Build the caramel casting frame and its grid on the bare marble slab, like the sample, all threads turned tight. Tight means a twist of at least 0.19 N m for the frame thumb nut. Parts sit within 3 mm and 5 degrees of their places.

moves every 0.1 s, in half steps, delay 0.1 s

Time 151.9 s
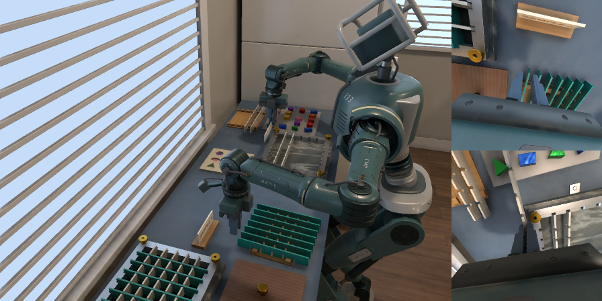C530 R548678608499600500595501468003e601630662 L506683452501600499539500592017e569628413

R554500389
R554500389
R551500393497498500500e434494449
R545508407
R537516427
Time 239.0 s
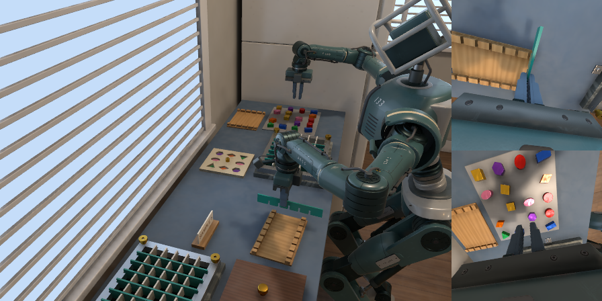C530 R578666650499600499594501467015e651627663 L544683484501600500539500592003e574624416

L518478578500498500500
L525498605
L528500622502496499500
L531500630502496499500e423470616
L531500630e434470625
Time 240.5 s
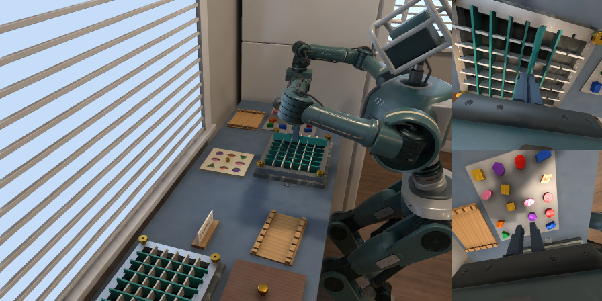C530 R578666650499600500594501467015e651627663 L567678578501600498531502595003e549612503

L515514580503498500500e534518572
L507518551
L500514524
hold
hold
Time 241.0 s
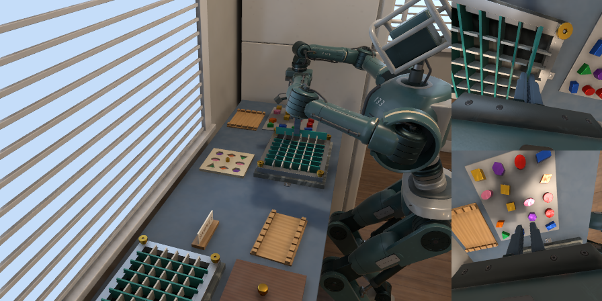C530 R578666650499600499594501467015e651627663 L570682593501600499531501595003e557616520

hold
hold
L500502500500502500500
L500506500
L500508500500502500500
L500510500
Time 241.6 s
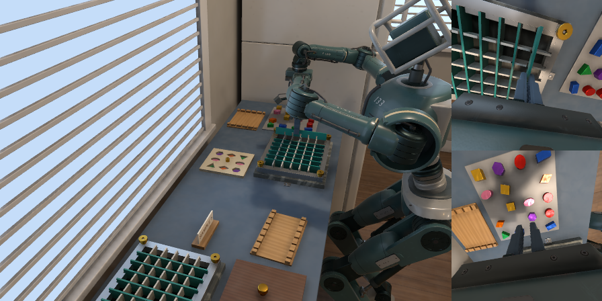C530 R578666650499600499594501467015e651627663 L570682593501600499531501595003e557617520

L500510500
L500510500
L500510500
L500510500
L500510500
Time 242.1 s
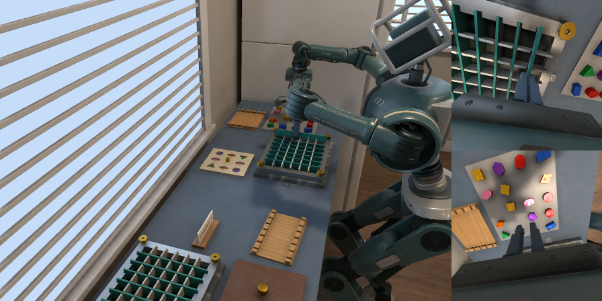C530 R578666650499600499594501467015e651627663 L570685593501600499532500595003e557618521

L500510500
L499510498
L499510498
L500510500
L500510500
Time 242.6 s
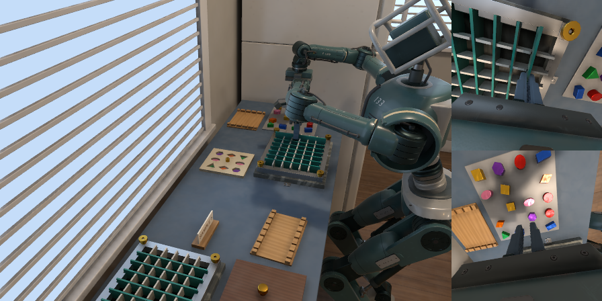C530 R578666650499600499594501467015e651627663 L570688593500600499532500595003e557620521

L500510500
L500510500
L500510500
L500510500
hold
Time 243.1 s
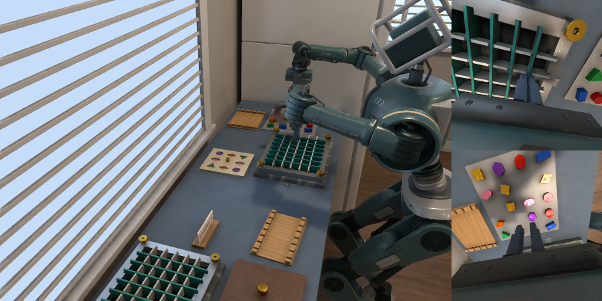C530 R578666650499600499594501467015e651627663 L570690593501600499532500595003e557621521

L500502500
hold
hold
L500502500500500500511
hold
hold
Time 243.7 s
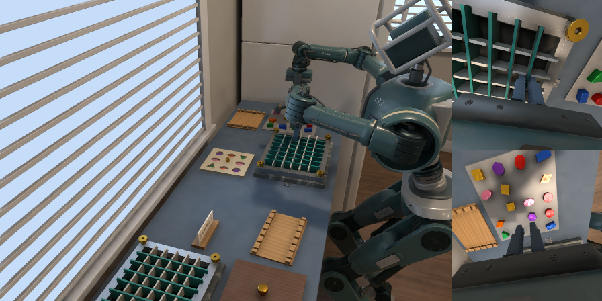C530 R578666650499600499594501467015e651627663 L570691593501600499532500595012e557622521

hold
L499484498
L499458496
L495444476e490462475
L492450447e477456447
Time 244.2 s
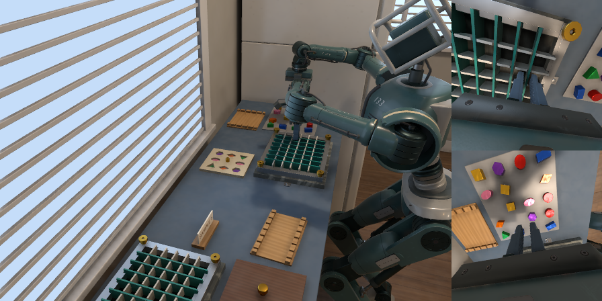C530 R578666650499600499594501467015e651627663 L570686592500600500532500595014e556620520

L486462417
L481470391
L478472376
L480474372
L480474372e487478374
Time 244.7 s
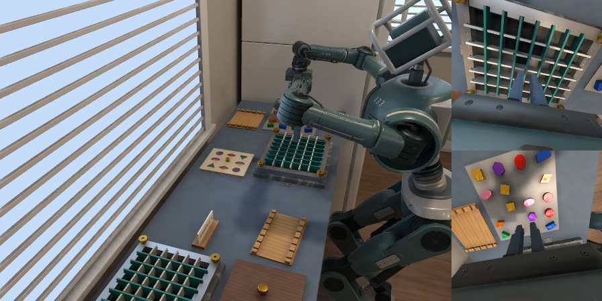C530 R578666650499600499594501467015e651627663 L565676566500600500532500595014e548611497

L479474370e498480369
L478474371e509488367
L478474371
L479476373
L481476376
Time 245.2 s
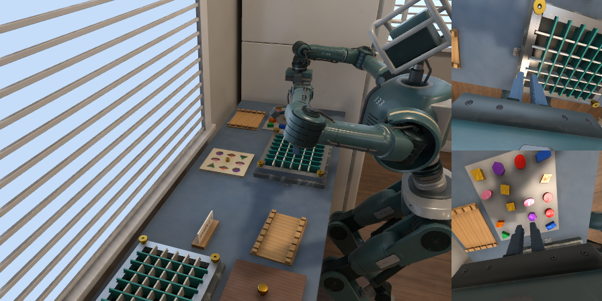C530 R578666650499600499594501467015e651627663 L560669532501600500532500595014e548608462

L482480395
L488486428
L493492459
hold
hold
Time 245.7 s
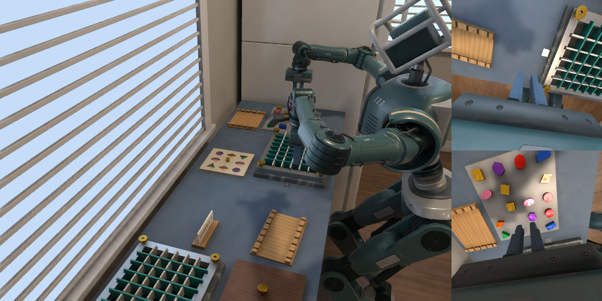C530 R578666650499600499594501467015e651627663 L556665512501600500532500595014e557611437

hold
hold
hold
hold
hold
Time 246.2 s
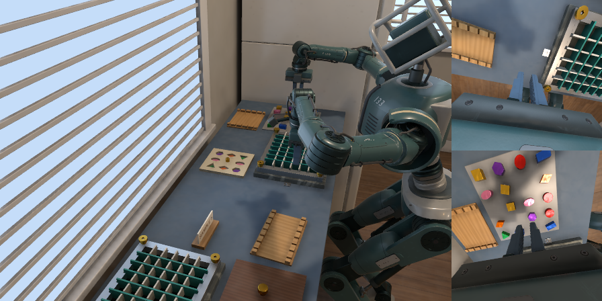C530 R578666650499600499594501467015e651627663 L556665512501600499532500595014e557611437

hold
hold
hold
hold
hold
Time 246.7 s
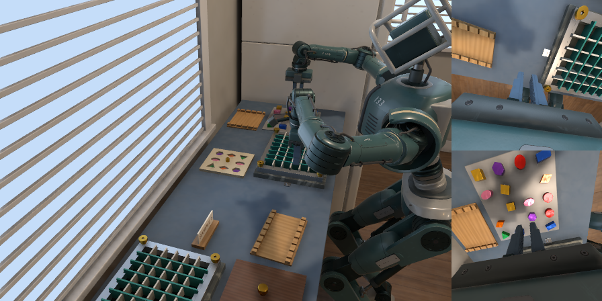C530 R578666650499600499594501467015e651627663 L556665512501600499532500595014e557611437

done
